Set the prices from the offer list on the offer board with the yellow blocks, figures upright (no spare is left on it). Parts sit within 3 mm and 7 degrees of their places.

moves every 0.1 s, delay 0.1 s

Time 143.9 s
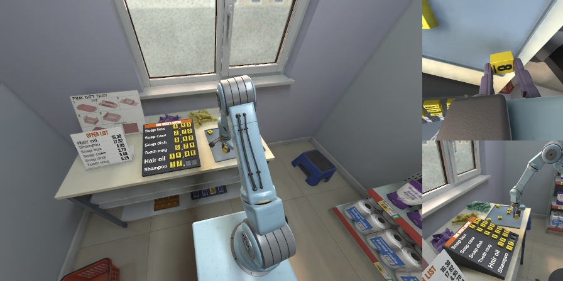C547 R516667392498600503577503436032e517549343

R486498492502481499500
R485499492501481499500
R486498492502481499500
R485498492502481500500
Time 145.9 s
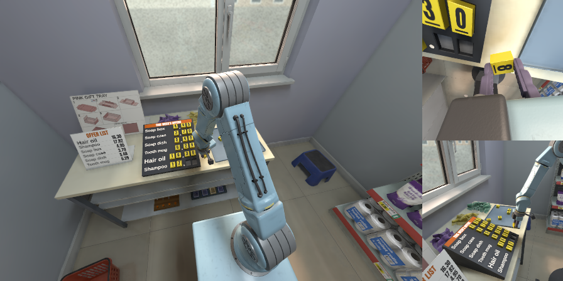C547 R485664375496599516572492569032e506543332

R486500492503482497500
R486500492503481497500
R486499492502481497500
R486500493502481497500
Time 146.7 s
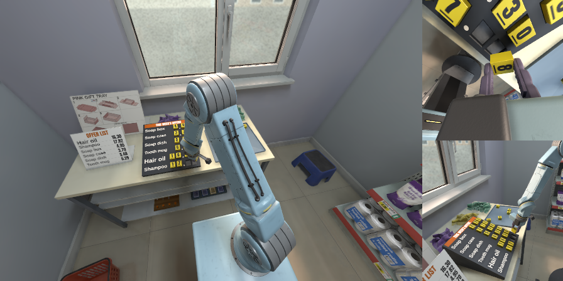C547 R473664368495598521522480596032e497542326

R486503493502482496500
R486504494503481496500
R487506495503482496500
R492511499502485497500
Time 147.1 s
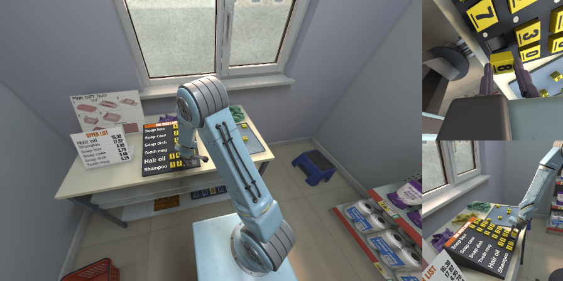C547 R467665365495597524494476597032e492544323

R498513503502490498500
R500509502501494499500
hold
hold
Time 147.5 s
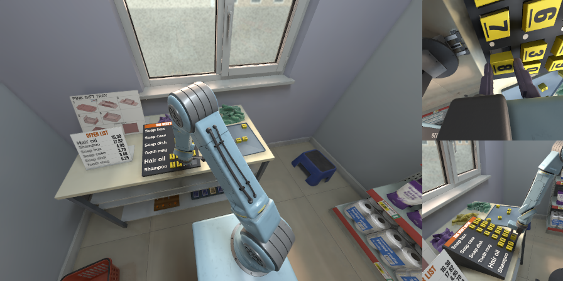C547 R466670365494597525480474595032e489547324

hold
R500506502
R500511504500501499500
R499512504
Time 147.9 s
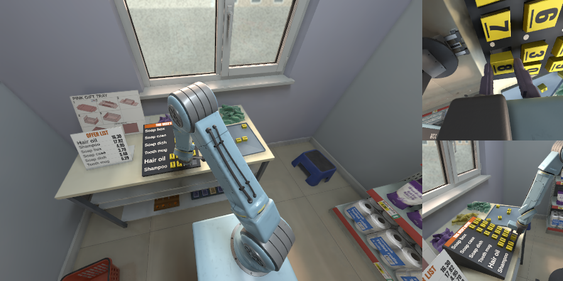C547 R466671366494597525480475595032e487549325

R499509503500500500510
R500505502500500500506
R500502501
hold
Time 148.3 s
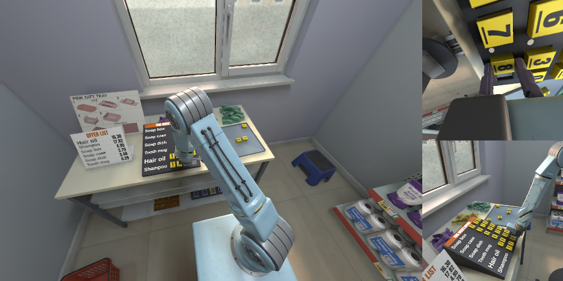C547 R465674367495597525481475595038e485551326

hold
hold
R500489496499504501500
R503479495498508502503
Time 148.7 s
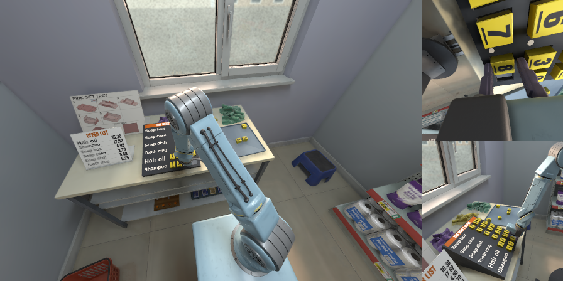C547 R465674367495597525481475595038e485551326

R513478506497513503500
R522485522496516503500
R527492531495518503500
R527495533495518503500
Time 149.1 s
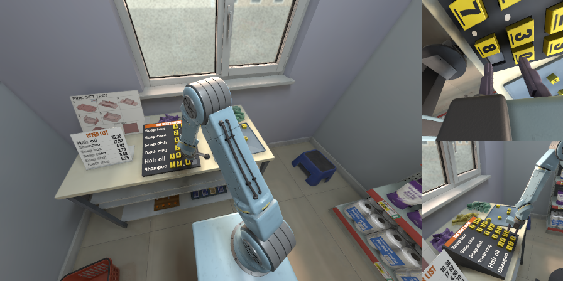C547 R473666373496598520505480598041e501545332

R527498534495518503500
R528499534495518503500
R528500533495518502500
R528499534496518501500
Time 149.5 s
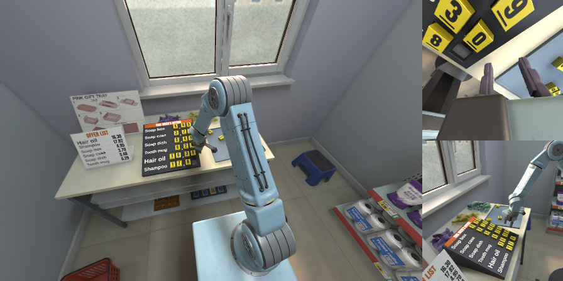C547 R483665386497599514529487595041e512548340

R527500534496518501500
R527500534496518501500
R527500534496518501500
R527500534496518501500
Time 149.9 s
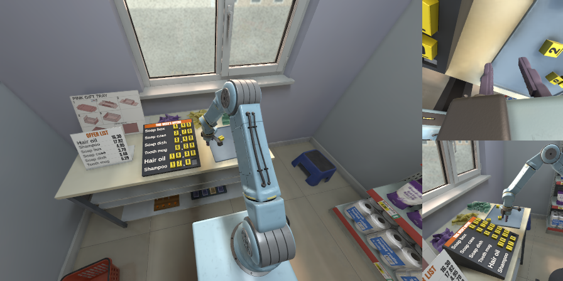C547 R495665401498600508554494584041e521553348

R527501534496518501500
R527502533496518500500
R526506532496518499500
R524511529496517499500
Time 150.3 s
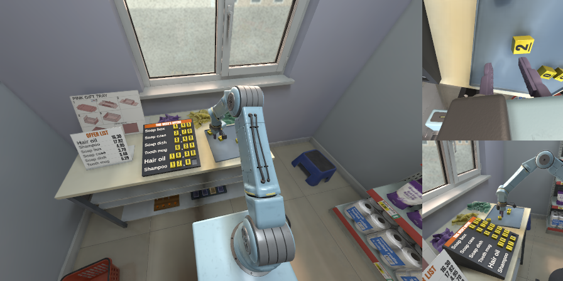C547 R508666418499600501577500564041e528564357

R514515518498511500500
R505514507
R500508500
hold
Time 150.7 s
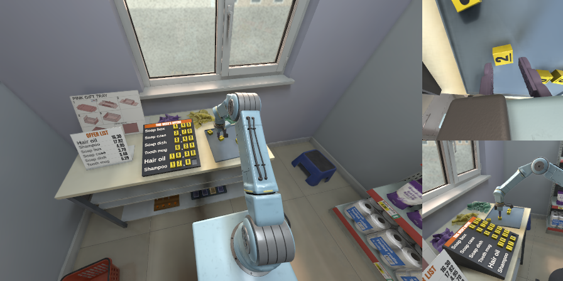C547 R511671422499600499583501556041e529570360

hold
R500500500
R500502500
R500507500
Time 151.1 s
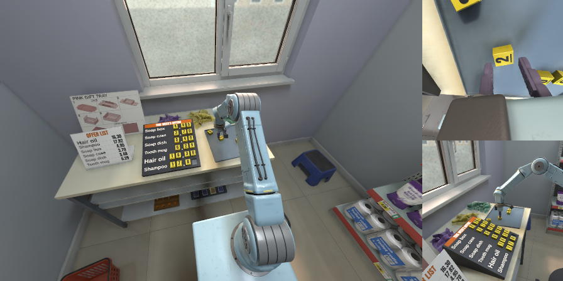C547 R511672422499600500583501556041e529570360

R500512500
R500513501
R500509500500500500460
R500505500
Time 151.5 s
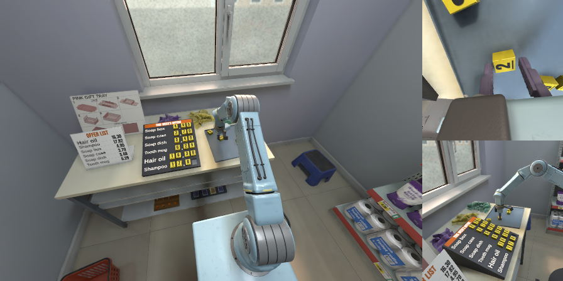C547 R511676422499600500583501556041e528573362

R500502500
R500501500
hold
hold
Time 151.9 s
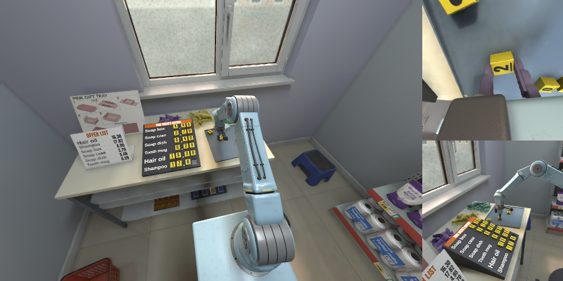C547 R511677422499600500583501556032e528574362

hold
hold
R500488500500504500500
R499475499501508500500
R495474494502513501500
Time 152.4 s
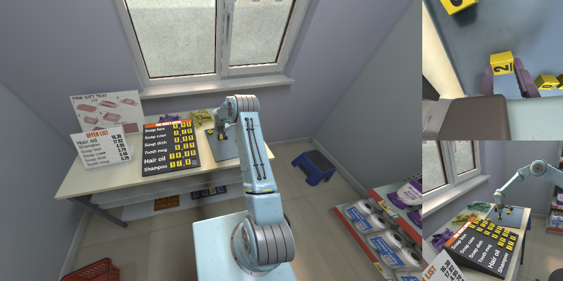C547 R511672422499600500586500552032e528570360

R490484488502518501500
R487491485502519501500
R487494484502519501500
R486495483502519501500
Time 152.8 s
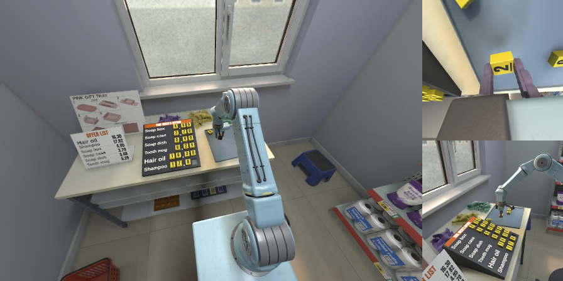C547 R507667416498600504596501526032e523562355

R486496483502519502500
R486497482502519502500
R486497482502519502500
R485497483502519502500
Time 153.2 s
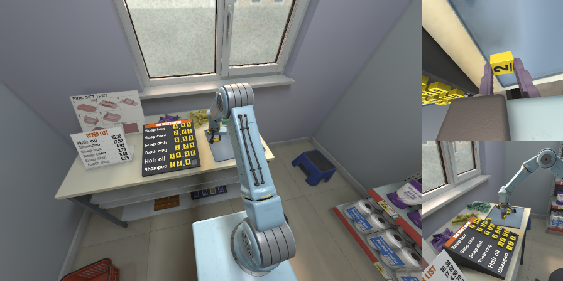C547 R501665408497600508600503498032e516556349

R486497483502519502500
R487498482502519502500
R486498482502519503500
R486498483502519503500
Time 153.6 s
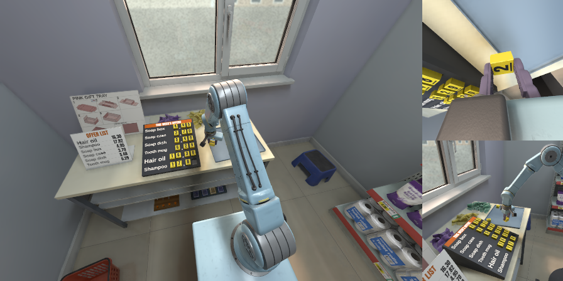C547 R495664402497599511596506473032e511553345

R486498483502519503500
R485498482501519503500
R486498482501519503500
R486497483502518504500
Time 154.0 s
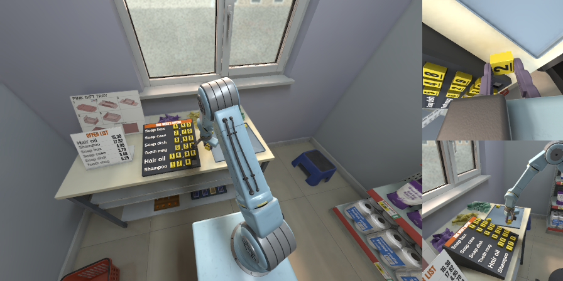C547 R489663393496599515582512444032e502549337

R486498483502518504500
R486499483502519504500
R486499483502519504500
R486498482502519504500
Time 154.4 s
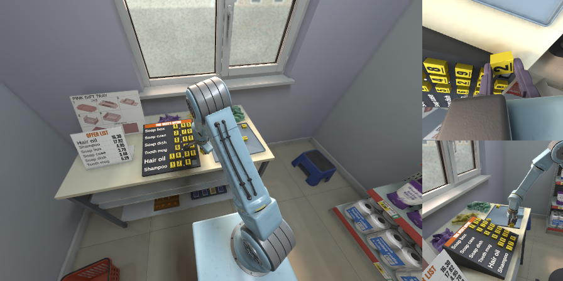C547 R482663385495598519562518423032e496546330

R486499482501518504500
R485500482501518505500
R485501484502519505500
R486504484502519505500
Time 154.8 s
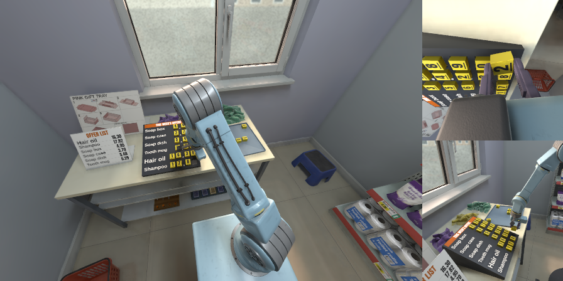C547 R476663378494597522536523410032e489545323

R487508487501517505500
R492511494500510503500
R496513500500503501500
R499509502
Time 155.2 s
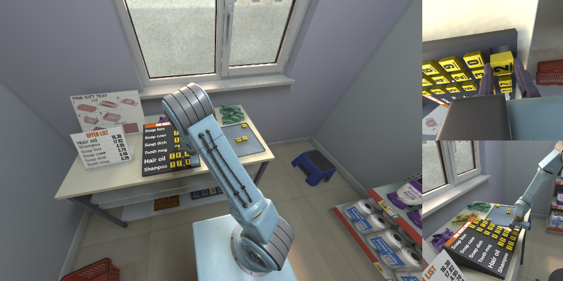C547 R473666375494597524520525405032e486546321

hold
R500500500
hold
R500501500
R500506502500501500500
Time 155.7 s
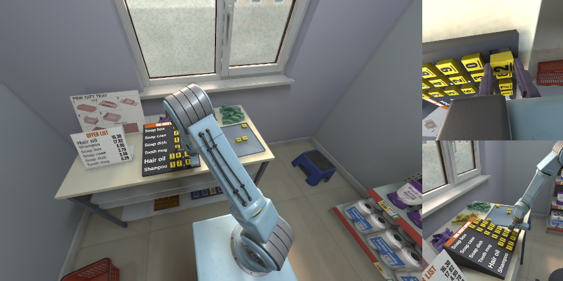C547 R473668375494597524520525405032e486548323

R500511503
R500512504
R500509503500500500510
R500505501499500500506
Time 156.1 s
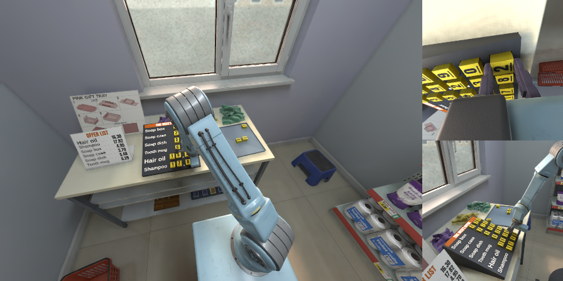C547 R473671376494597524519525405032e485550326

hold
hold
hold
hold
R501487498
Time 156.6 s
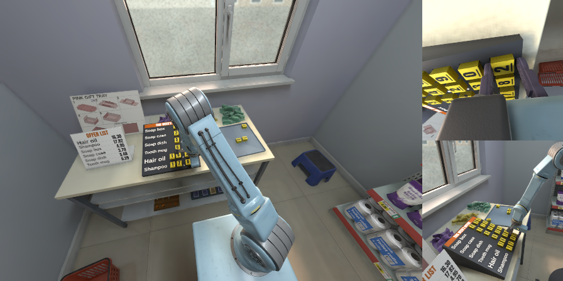C547 R473673376494597524519524405038e485551327

R502473496500500500534
R506462497496500499500
R511459501491500498500
R521461505490500497500
